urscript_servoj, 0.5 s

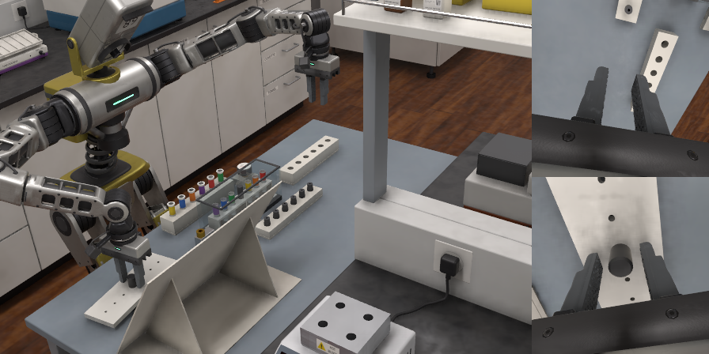R joints 106 63 -123 108 -89 70 -55, 408 -308 40, 0 0 -100, -99 -15 0, 40. L joints 118 37 -105 60 -72 103 -68, 539 300 292, 0 0 -100, -100 0 0, 26. Torso joints 413. Base. Camera 1506 -1112 1071, -55 66 -51, 79 60 -7
servoj([1.8514, 1.0950, -2.1524, 1.8934, -1.5501, 1.2209, -0.9623]) # right
rq_move(163) # right
servoj([2.0580, 0.6467, -1.8283, 1.0421, -1.2595, 1.7998, -1.1893]) # left
rq_move(195) # left
set_torso([0.413])
set_base([0.000, 0.000, 0.0000])

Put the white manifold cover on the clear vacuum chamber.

servoj([1.8460, 1.0954, -2.1533, 1.8944, -1.5549, 1.2163, -0.9556]) # right
rq_move(228) # right
set_base([0.000, 0.000, -0.0001])
